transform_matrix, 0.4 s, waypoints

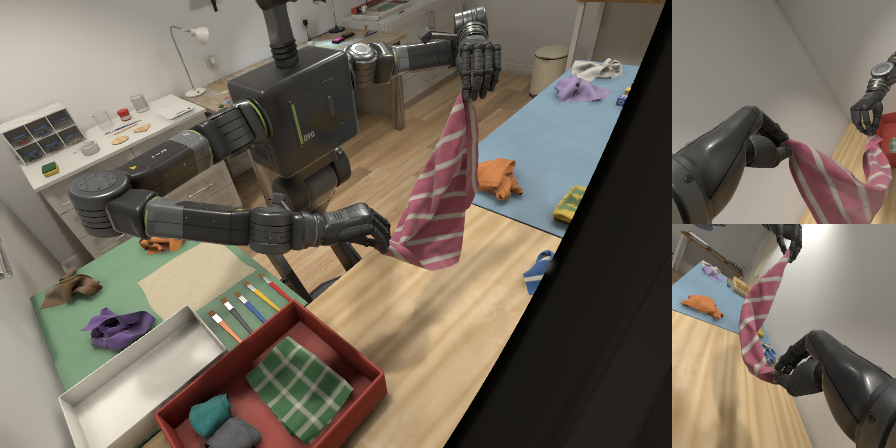R 427 -181 1091, 20 44 -88, 38 79 48, 0, tips 15 40 124, 21 55 126, 4 55 126, -13 49 122, -28 51 110. L 432 116 1272, 38 -58 -73, -48 54 -68, 0, tips 14 -43 124, 20 -54 126, 4 -50 126, -12 -47 121, -28 -49 110. Base. Camera 844 -559 1619, -63 44 -64, 67 72 -17
right matrix: -0.903 0.378 0.204 0.427 0.430 0.789 0.438 -0.181 0.004 0.484 -0.875 1.091; gripper: 0.000; thumb: 0.015 0.040 0.124; index: 0.021 0.055 0.126; middle: 0.004 0.055 0.126; ring: -0.013 0.049 0.122; little: -0.028 0.051 0.110
left matrix: -0.789 -0.485 0.377 0.432 -0.609 0.544 -0.576 0.116 0.074 -0.685 -0.725 1.272; gripper: 0.000; thumb: 0.014 -0.043 0.124; index: 0.020 -0.054 0.126; middle: 0.004 -0.050 0.126; ring: -0.012 -0.047 0.121; little: -0.028 -0.049 0.110
base: 0.000 0.000 0.000

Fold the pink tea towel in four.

right matrix: -0.846 0.470 0.251 0.428 0.533 0.747 0.398 -0.138 0.000 0.471 -0.882 1.032; thumb: 0.017 0.054 0.119; index: 0.020 0.045 0.122; middle: 0.004 0.050 0.123
left matrix: -0.712 -0.491 0.502 0.434 -0.702 0.497 -0.510 0.084 0.001 -0.715 -0.699 1.329; thumb: 0.017 -0.064 0.115; index: 0.020 -0.039 0.120; middle: 0.005 -0.044 0.123
